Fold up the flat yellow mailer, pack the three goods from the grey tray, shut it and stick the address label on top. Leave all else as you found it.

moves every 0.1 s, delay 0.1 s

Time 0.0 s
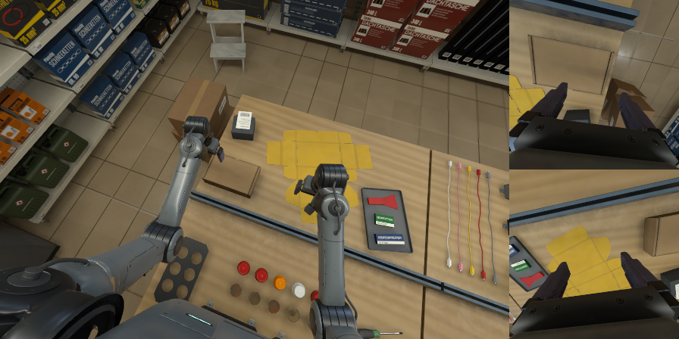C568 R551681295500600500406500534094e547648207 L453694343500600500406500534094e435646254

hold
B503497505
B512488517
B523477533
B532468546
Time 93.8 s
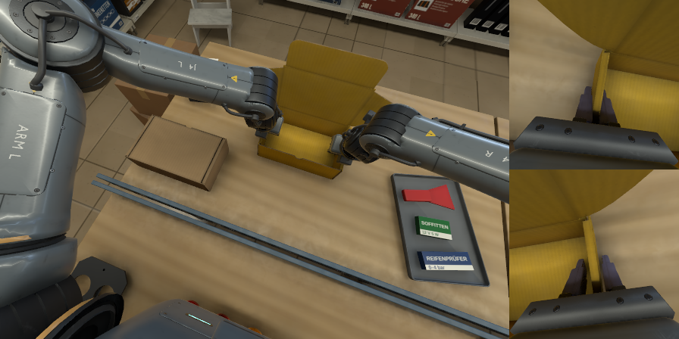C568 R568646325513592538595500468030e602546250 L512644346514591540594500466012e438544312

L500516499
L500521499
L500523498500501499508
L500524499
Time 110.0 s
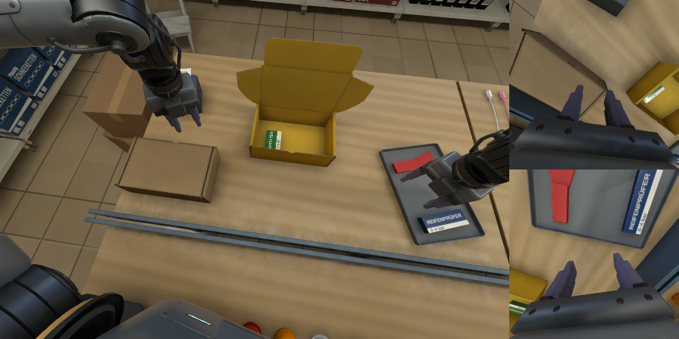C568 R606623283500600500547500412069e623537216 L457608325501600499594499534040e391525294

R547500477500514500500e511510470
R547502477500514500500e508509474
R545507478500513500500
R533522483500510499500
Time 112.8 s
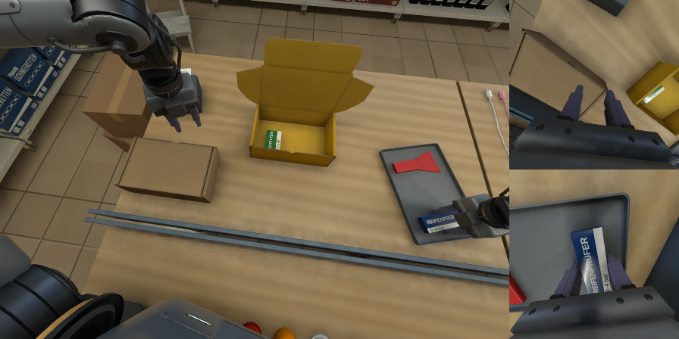C568 R636648269500600500520500402048e630552200 L457608325501600499594500534040e391525294

R500500500500500500497
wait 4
R500478500
R499455501
R496447504500501500500
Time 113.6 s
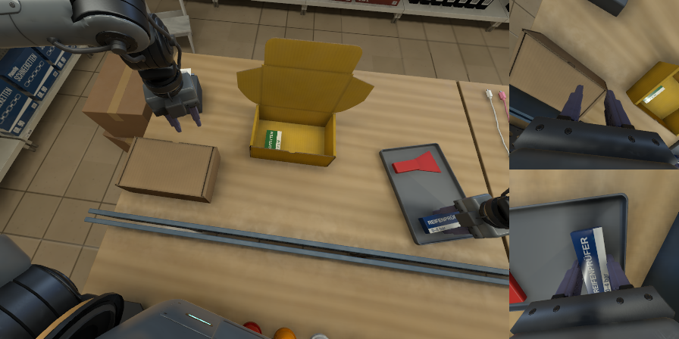C568 R636645268500600500520500402044e630551200 L457608325501600499594500534040e391525294

R489452507500502500500
R476467516500502500500
R464482525500503500500e492483523
R458493529500504500500e488479531
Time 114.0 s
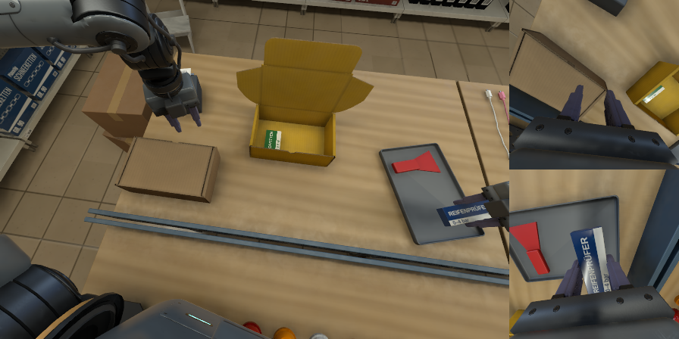C568 R631625272500600501518501402044e629545200 L457608325501600499594499534040e391525294

R456497529500505500500e486481533
R457500528500505500500
R456500529500504501500
R456500530500504501500
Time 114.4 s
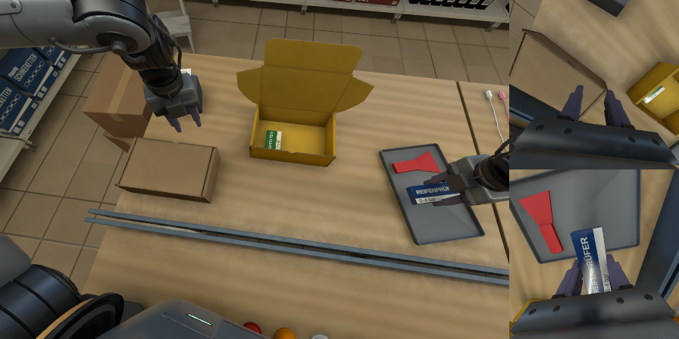C568 R612623285501600501511500401044e623538214 L457608325501600499594500534040e391525294

R457500530500504500500
R457500529500504500500e478494535
R457499529500504500500e475493535
R457499529500505500500e471490534
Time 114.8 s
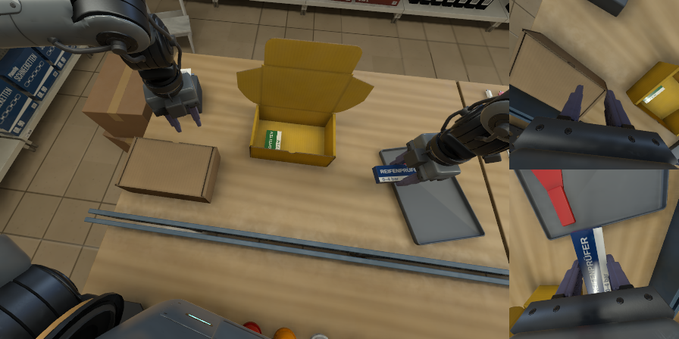C568 R593623298500600500505500400044e615536230 L457608325501600499594500534040e391525294

R457500529500505500500e469491532
R457500529501504500500e468497532
R457500529501504501500e468502531
R457499529500504501500
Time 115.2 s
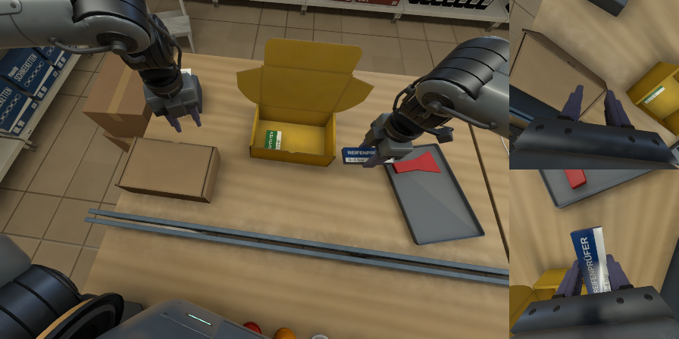C568 R574623311501600500498500400044e601533245 L457608325501600499594500534040e391525294

R456499530500504500500
R456500529500504500500
R457500529501504500500
R459503528501504500500
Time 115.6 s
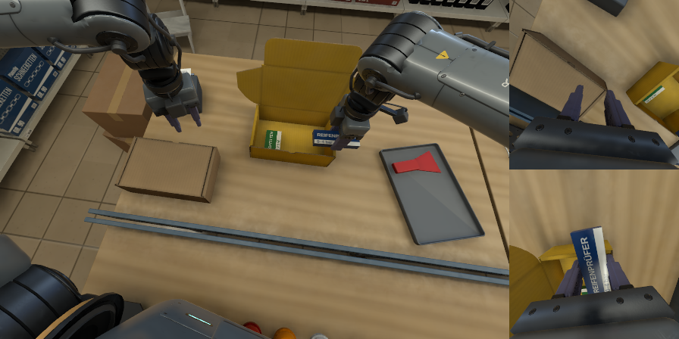C568 R557623322500600500492500400044e585535258 L457608325501600499594500534040e391525294

R462505525500504500500
R477504516
R493501506
R502500500
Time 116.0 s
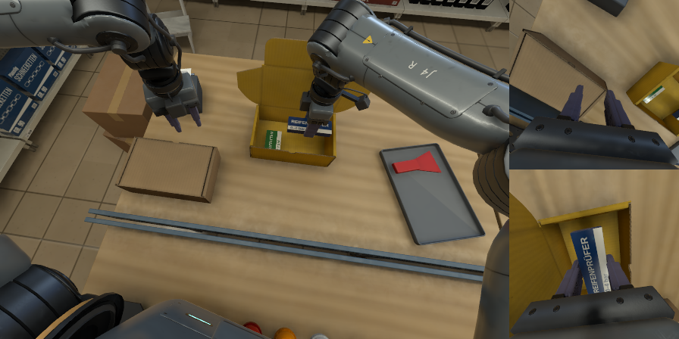C568 R539625334500600500486500401044e568540266 L457608325501600499594500534040e392525294

hold
hold
hold
R501519500
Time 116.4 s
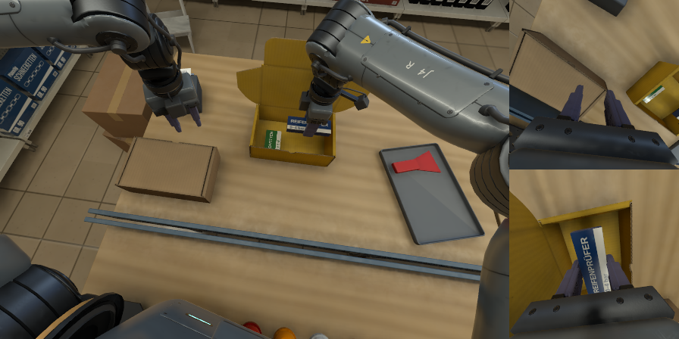C568 R539625334500600500486500401044e568540267 L457608325501600499594500534040e391525294

R501539500e502519505
R500546499e501524506
R500541500e500522505
R501532501
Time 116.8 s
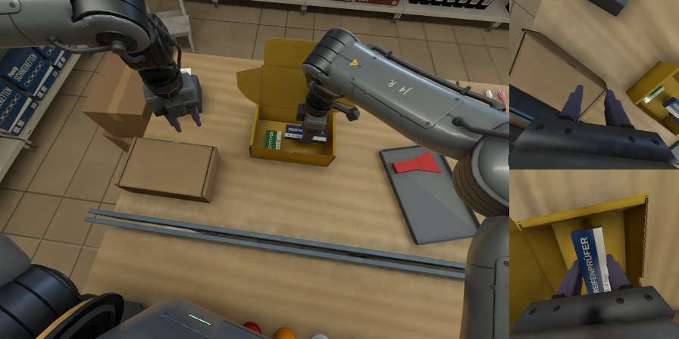C568 R539638334500600500486500401044e568547268 L457608325501600499594500534040e391525294

R500521501501500500514
R500511500
R500503500500500500500
hold
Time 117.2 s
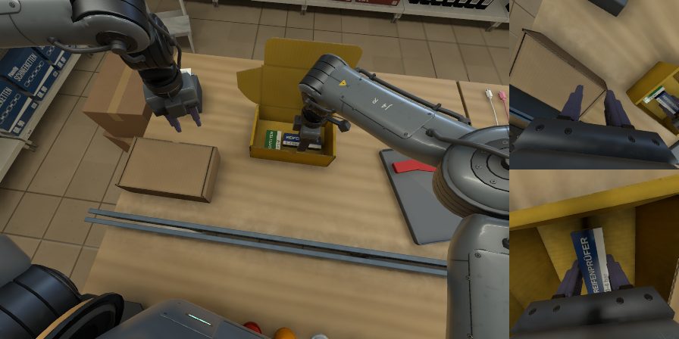C568 R540648334500600501486501401045e568553270 L457608325501600499594500534040e391525294

hold
hold
hold
hold
R500477500
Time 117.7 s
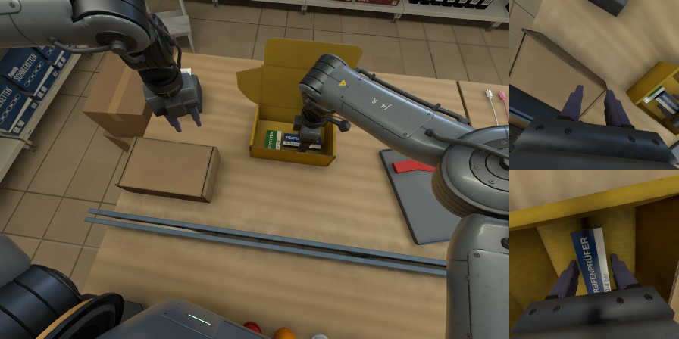C568 R540648334500600500486500401058e568553270 L457608325501600499594500534040e391525294

R501455499
R507446499500499500500
R515452497
R529467492500497500500
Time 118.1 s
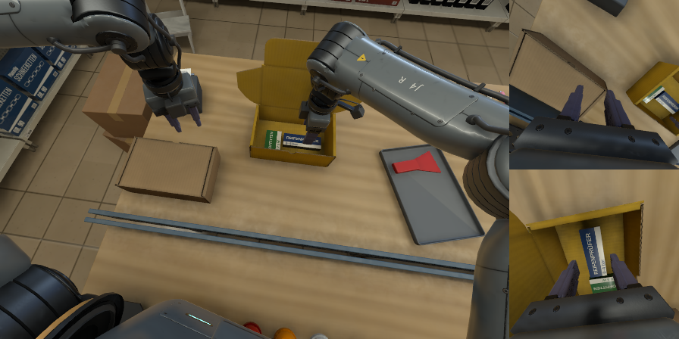C568 R542630333500600501487501401058e569544267 L457608325501600499594499534040e391525294

R543483489500495500500e530483483
R551494487499494500500e532488482
R552498487499494500500
R552500488500494500500
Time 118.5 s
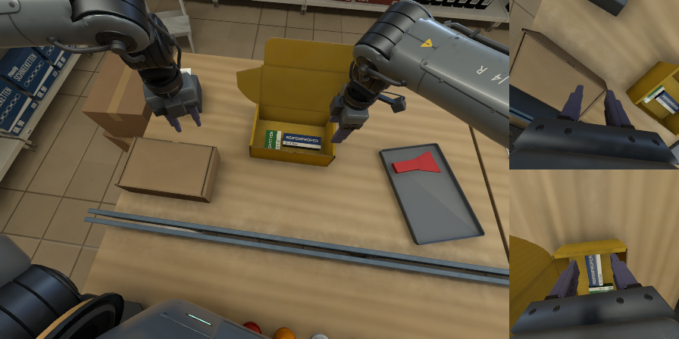C568 R560623329500600500494500400058e581536260 L457608325501600499594499534040e391525294

R553500487500494500500
R553500487500494500500
R552500487500494500500
R552500488500495500500e519497484
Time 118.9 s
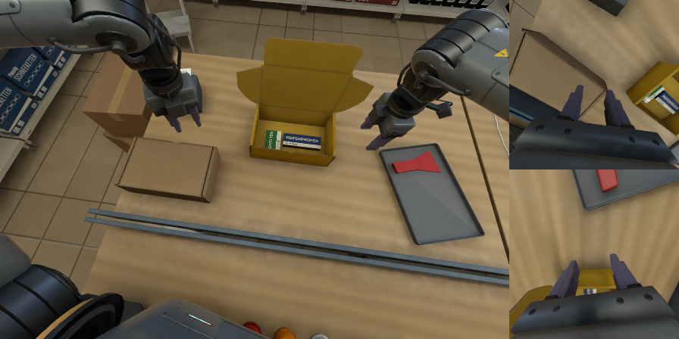C568 R584623323500600501504501400058e594535252 L457608325501600499594499534040e391525294

R552500488500495500500e516497485
R552500488500494499500e514498486
R553500487500494499500e514502488
R552502488500494500500e515509490
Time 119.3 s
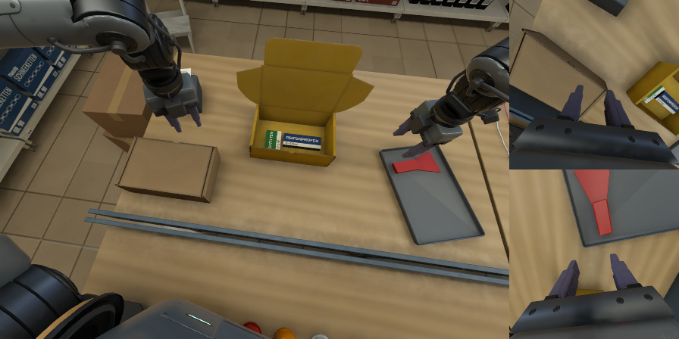C568 R607623318500600501512501401058e602534245 L457608325501600499594499534040e391525294

R549508488500495500500
R536523491500496500500e512521497
R522535495500497499500e510526500
R509526497
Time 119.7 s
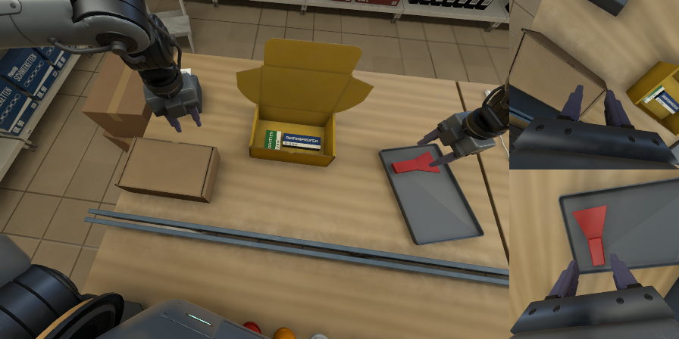C568 R625630313499600500519500402058e608540242 L457608325501600499594499534040e391525294

R502508500
R501500501
hold
R500502499500500500497
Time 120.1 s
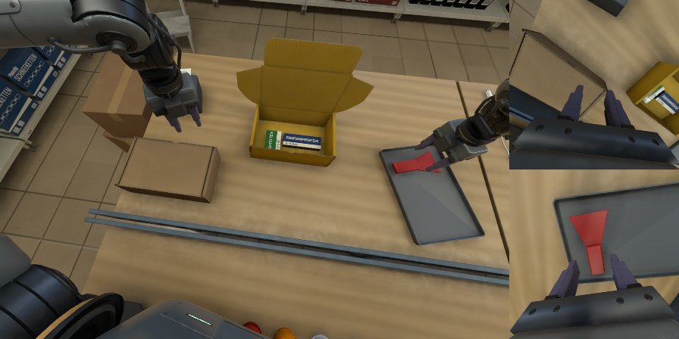C568 R627634313500600500520500402058e609544242 L457608325501600499594499534040e391525294

R499512499
R499522499500501501500
R499525499500501501495
R500522499e503518502
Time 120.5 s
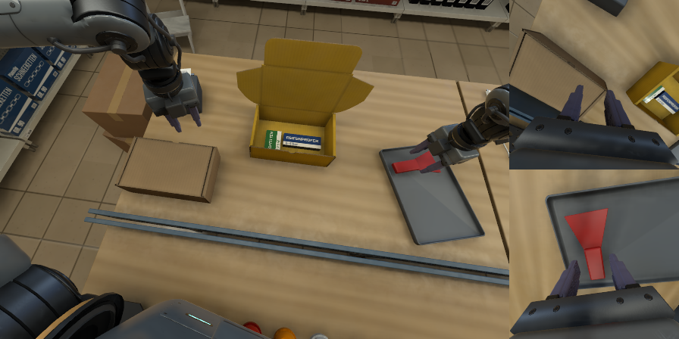C568 R626641312500600500519500402050e610547243 L457608325501600499594500534040e391525294

R500518500500500500495
R500515500
R500508501
hold
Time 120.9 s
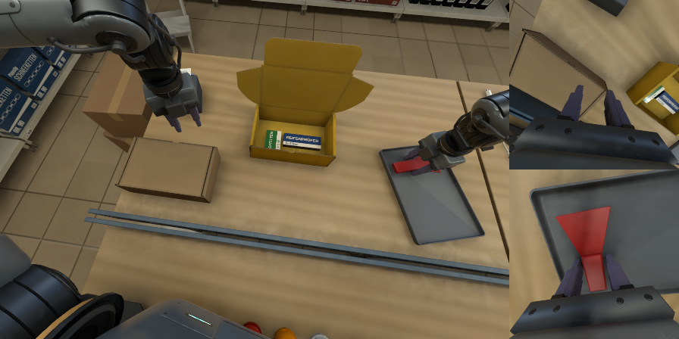C568 R626648312499600500519500402045e610553244 L457608325501600499594500534040e391525294

hold
R500500500500500500495
hold
R500500500500500500495
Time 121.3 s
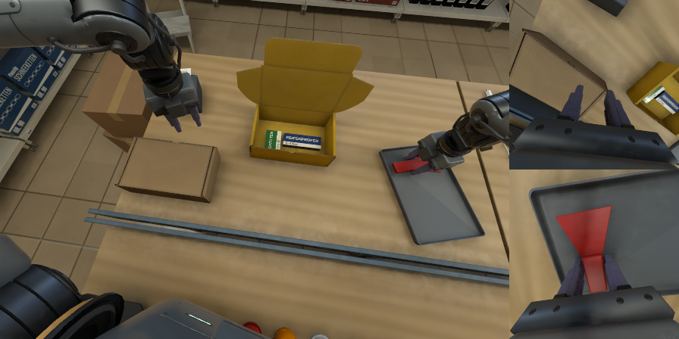C568 R626648312500600500519500402040e610553244 L457608325501600499594500534040e391525294

hold
R500500500500500500495
hold
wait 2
R500477500
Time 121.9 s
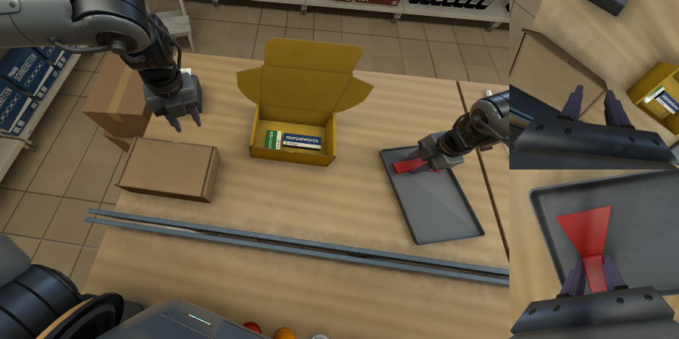C568 R626648312499600500519500402035e610553244 L457608325501600499594500534040e391525294

R499454500
R494446502
R485452503499501500500
R469467507499503500500
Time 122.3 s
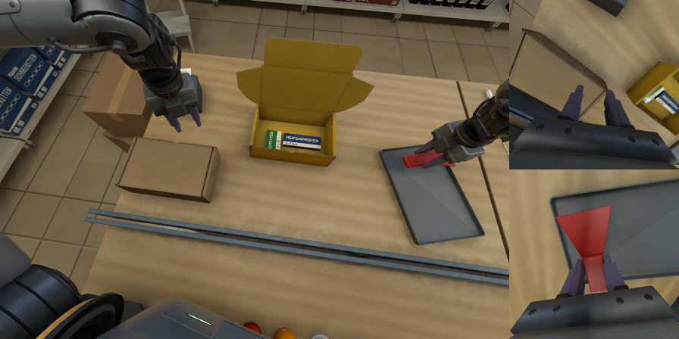C568 R625633313500600501519501402035e610545242 L457608325501600499594499534040e391525294

R456483511500505500500
R449494512500505500500e487490510
R448499512500505500500e483489513
R448500513500506500500e482494515
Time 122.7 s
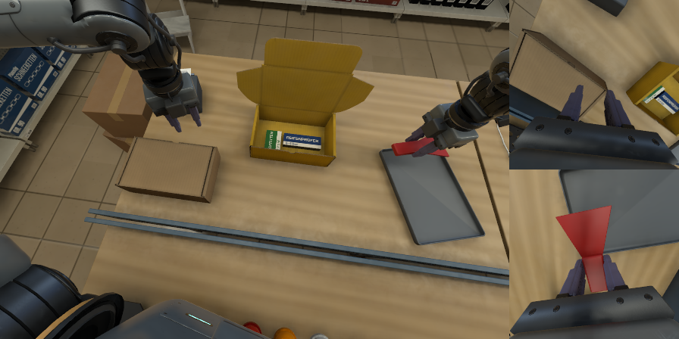C568 R608623317500600500513500401035e606539244 L457608325501600499594500534040e391525294

R448500512500506501500e482498516
R448500512500505501500e479496516
R448500512500505500500e475494517
R448499513500505500500e474498518
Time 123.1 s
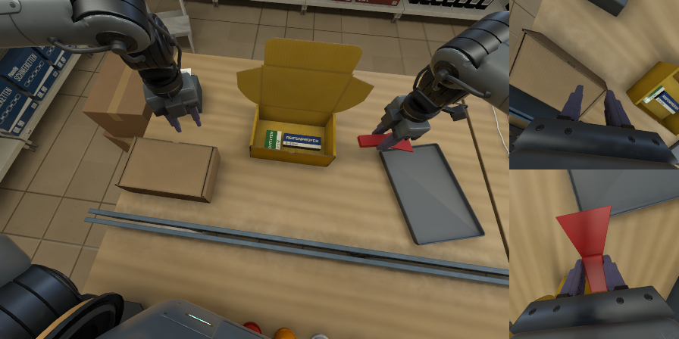C568 R585623322500600500505500400035e597537251 L457608325501600499594500534040e391525294

R448500513500505500500e473502518
R448500513500505500500e470502518
R448499512500505500500e465497517
R448499512500505501500e463497516
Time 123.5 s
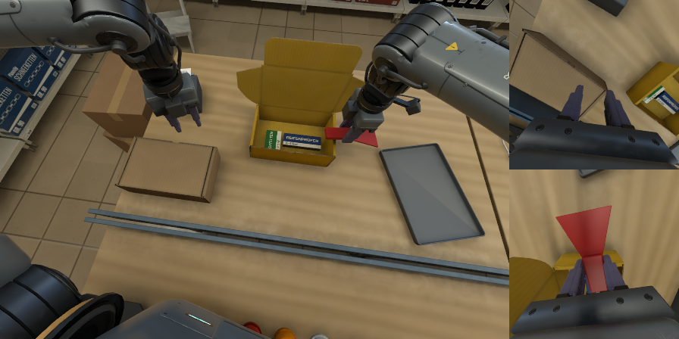C568 R562623328500600500497500400035e585537259 L457608325501600499594500534040e391525294

R448500513500506501500
R450503512501506500500
R454505511501504500500
R472504507500502500500
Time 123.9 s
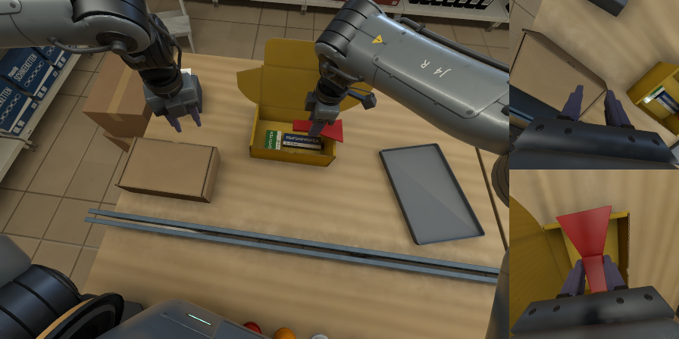C568 R540624333500600500488500401035e568538266 L457608325501600499594500534040e391525294

hold
hold
hold
hold
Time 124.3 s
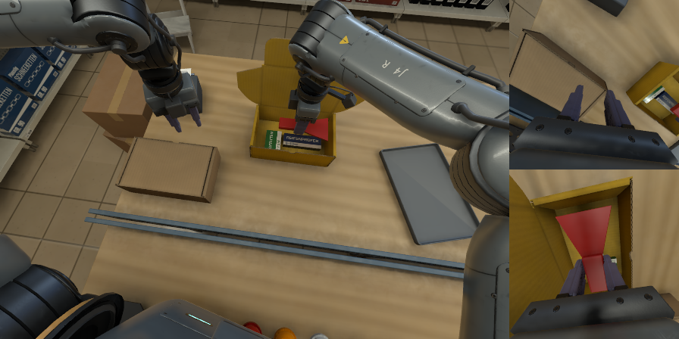C568 R532625335500600500486500401035e562540268 L457608325501600499594500534040e391525294

R499500500
hold
R500500500
hold
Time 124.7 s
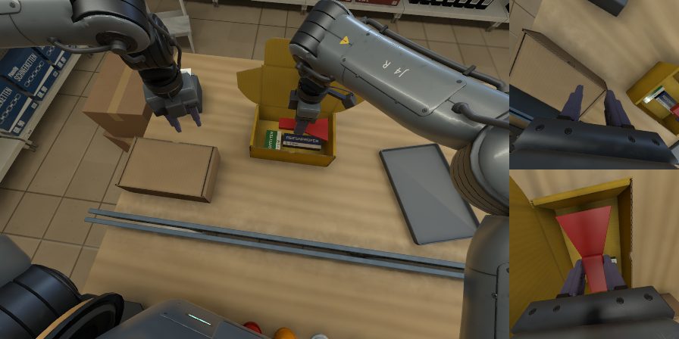C568 R532625335500600500486500401035e562540268 L457608325501600499594499534040e391525294

hold
R500516500
R500533500
R499538500
R499533500
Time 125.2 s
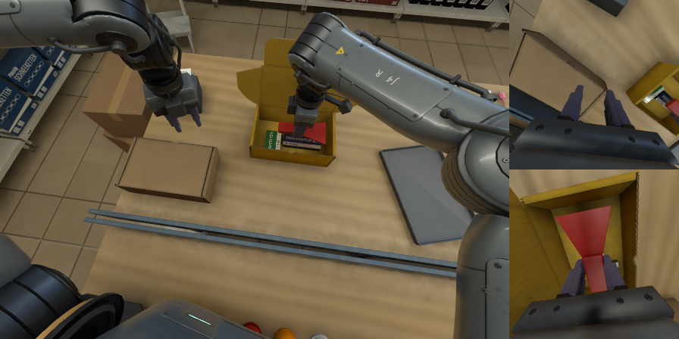C568 R532632335500600500486500401035e562544269 L457608325501600499594499534040e391525294

R500525500
R501517500500501500513
R501508500
hold
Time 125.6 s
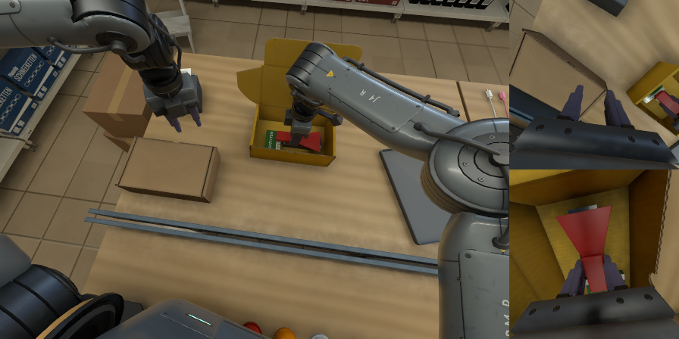C568 R532644335500600500486500401035e562551270 L457608325501600499594500534040e391525294

hold
hold
hold
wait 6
R500478498e502482496
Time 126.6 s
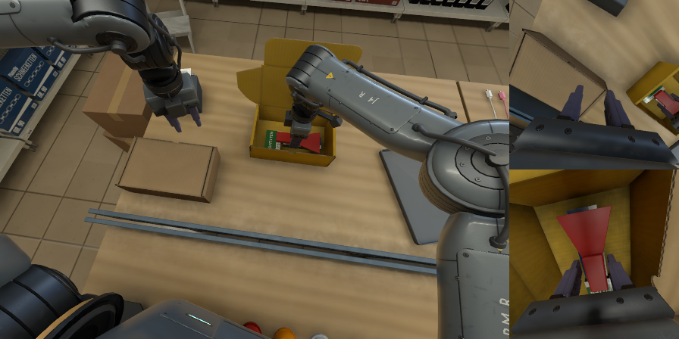C568 R532644335500600500486500401048e562551270 L457608325501600499594500534040e391525294

R500456496
R502447494500499500500
R505452489500497500495e509467488
R516463480500494500500e524468482
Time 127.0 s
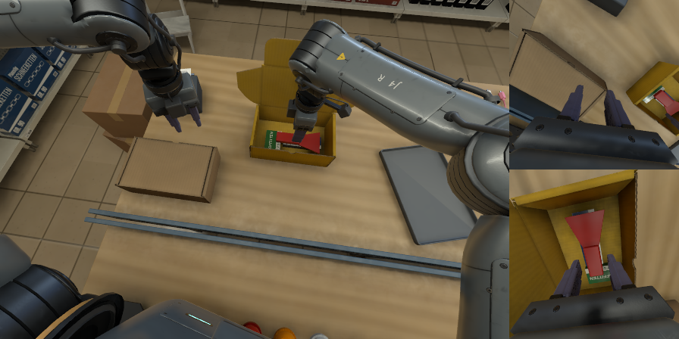C568 R533629333500600500486500401048e564541268 L457608325501600499594499534040e391525294

R527475471499491500500e537474478
R535485466499489500500e543480475
R536491464499488500500
R536493463500488500497
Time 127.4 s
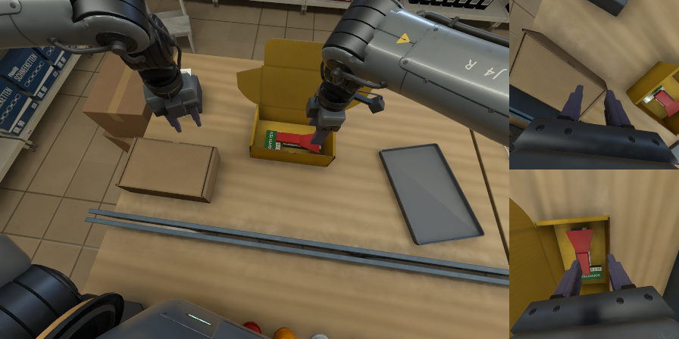C568 R543617322500600500499500400043e579529258 L457608325501600499594499534040e391525294

R537493464500488500500
R537493464499488500500
R537493464499488500500e532491464
R537493464500487500500
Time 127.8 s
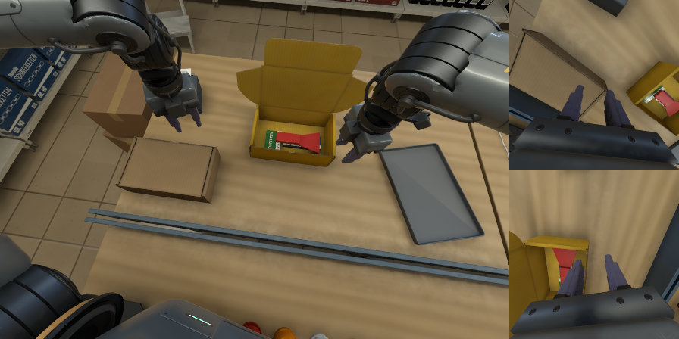C568 R559613306500600500517500401040e597525244 L457608325501600499594499534040e391525294

R536493464500487500500
R536492464499488500500
R537492464499488500500
R537493464499488500500e522500457
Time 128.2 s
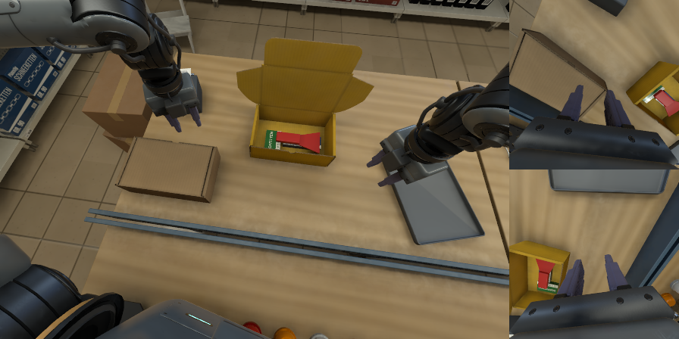C568 R575610290499600501536501407040e610523226 L457608325501600499594499534040e391525294

R534494466500489499500
R520496479500493499500
R506499494
hold
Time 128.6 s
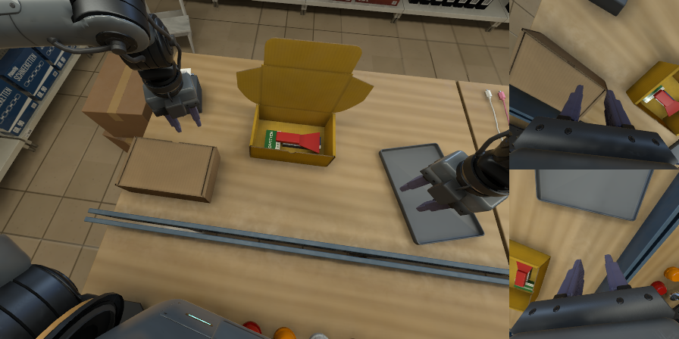C568 R588608277500600501550501413040e618524210 L457608325501600499594499534040e391525294

hold
B500499501
B501493511
B503482528
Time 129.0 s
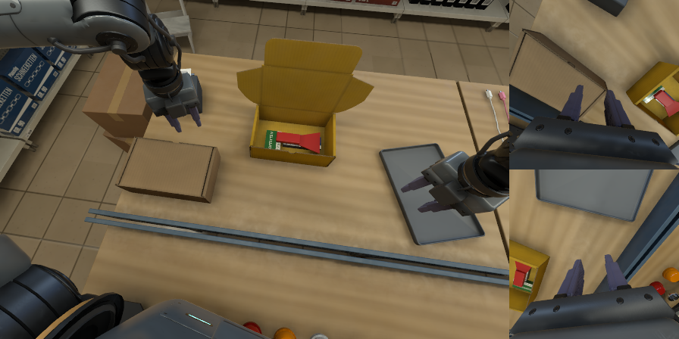C568 R589608277500600500550500413040e618524210 L457608325501600499594500534040e391525294

B505470545
B506464553
B506465553
B505471544
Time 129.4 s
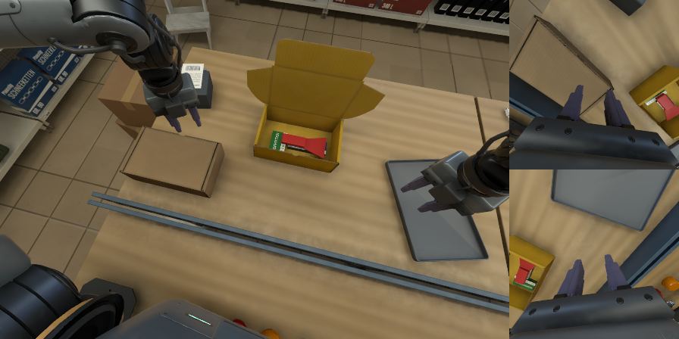C568 R589607277500600500550500413040e618524211 L457608325501600499594499534040e391525294

B503482528
hold
hold
hold
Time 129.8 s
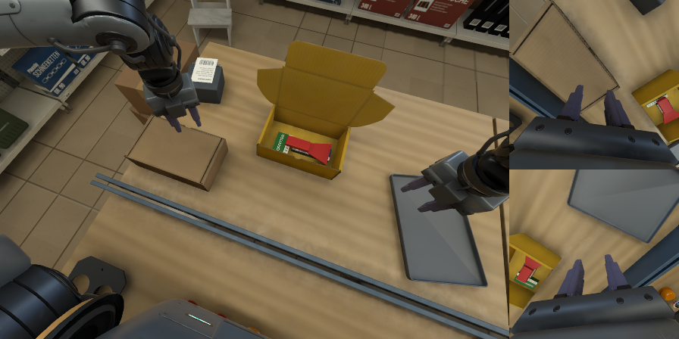C568 R589607277500600500550500413040e618524211 L457608325501600499594499534040e391525294

hold
hold
hold
hold
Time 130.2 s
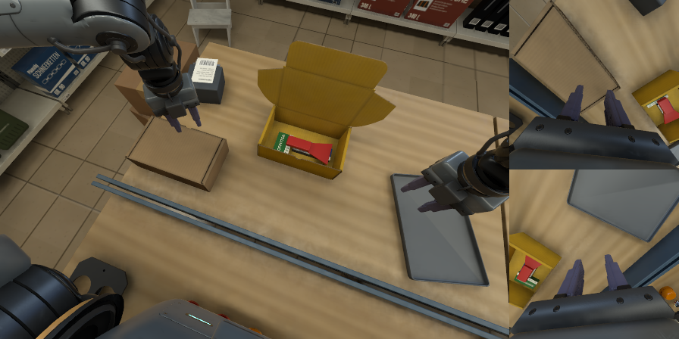C568 R589607277500600500550500413040e618524210 L457608325501600499594499534040e391525294

R502496512504486500506 L512493508495495495516
R504493523507473501500 L525485516490489490500
R504491529508468501500 L530481520488487489500
R503491528509468501500e498498501 L529482520488488489500
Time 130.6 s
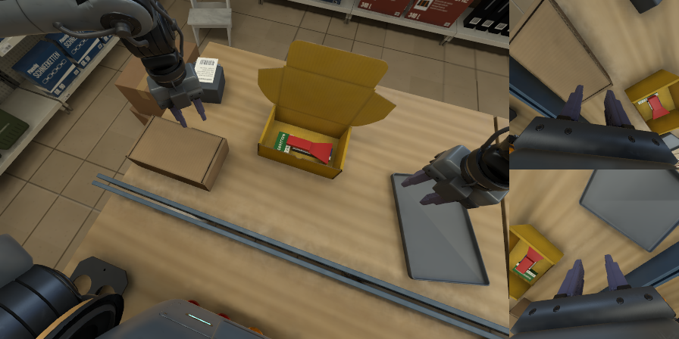C568 R589606282499600505566505425045e618524211 L463605328509599492591495542040e394526295

R503491527509468501500e498497500 L529482519488488488500
R503491527509467501500e499499502 L529482519488487488500
R503491527509467501500e502505505 L529482520488487488500
R503491527509468501500e503509507 L529481520488487488500
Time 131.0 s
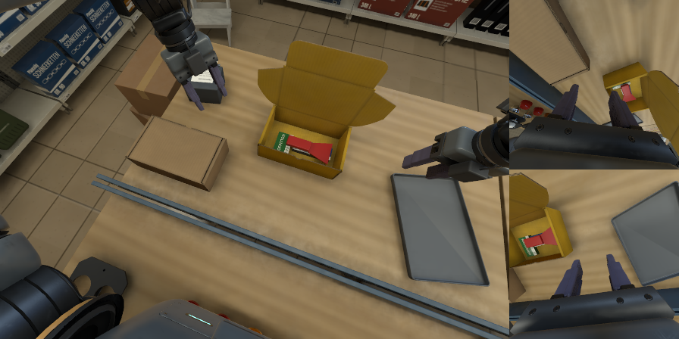C568 R591602294492598516593513466046e617523212 L475596337528593477580490559056e401528300

R503491526509468502500e500505508 L528481520489488489500
R503491526508467501500e496501510 L529481520489488489500
R503491526509468501500e496505515 L529481521488487488500
R502491526509468501500e495505517 L528480521488487488500
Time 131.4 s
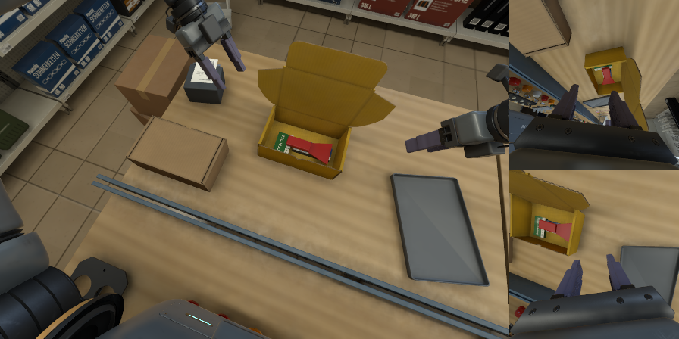C568 R592598305481596522597516517046e617525216 L488588345548582469565490575056e408531304

R502491525509467501500e491499519 L528480521488487488500
R502491525509467501500e487496522 L529480522488487488500
R503491524509468501500e485500527 L529481522489488488500
R503491524509468501500 L530482520489488489500
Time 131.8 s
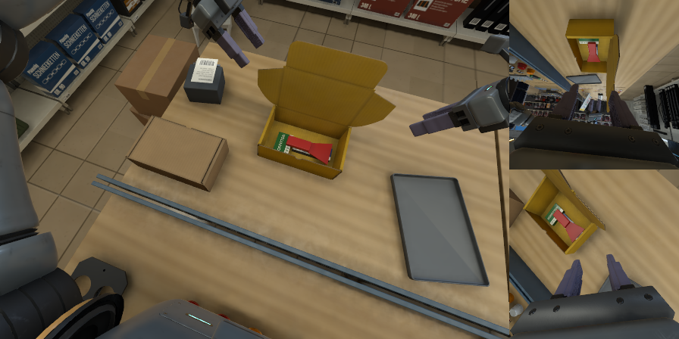C568 R593594317468592521577512563046e613525225 L501579355568565467548495588056e414538309

R502492524509468501500 L531491513491490491500
R502492523508470501500 L530500506494493494500
R502495514505481500500 L519502502
hold
